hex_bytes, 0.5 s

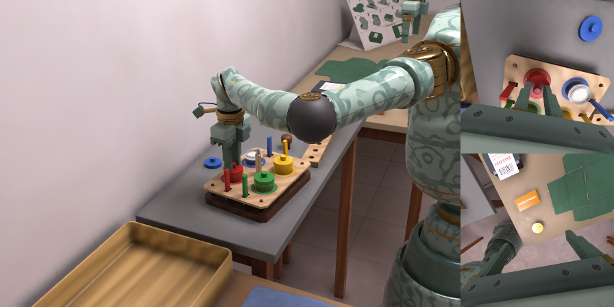R 601 481 1704, 0 100 0, 57 -1 82, 110. L -27 613 1091, -1 100 1, 56 0 83, 26. Base. Camera 705, -3 47 88, 100 5 0

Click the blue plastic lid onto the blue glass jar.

8008008008008008000008E2896663800800800C4A800800800
